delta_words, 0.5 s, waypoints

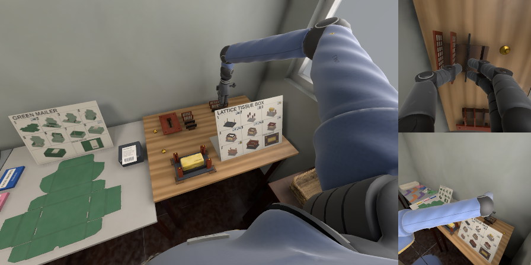R 159 674 894, -2 100 10, 20 10 -98, 11, tips 0 -18 176, 15 16 178, -15 16 178. Base. Head -19 48. Camera 1587, 0 75 67, 100 0 0

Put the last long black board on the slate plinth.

R right 5 down 43 near 4 tipaway 0 close 1t500501500i500500500m500500500 B500500500
